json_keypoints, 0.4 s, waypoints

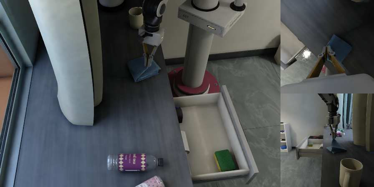R 663 64 244, 20 4 -98, 25 -97 2, 2. Camera 1349 604 1179, -45 -39 -80, -62 78 -3
{"arm": {"points": [638.3, 59.9, 361.8, 659.7, 74.9, 244.1, 665.4, 53.3, 244.5]}}

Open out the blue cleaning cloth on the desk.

{"arm": {"points": [707.3, -2.2, 366.9, 743.9, 13.6, 253.2, 752.9, -4.1, 255.4]}}
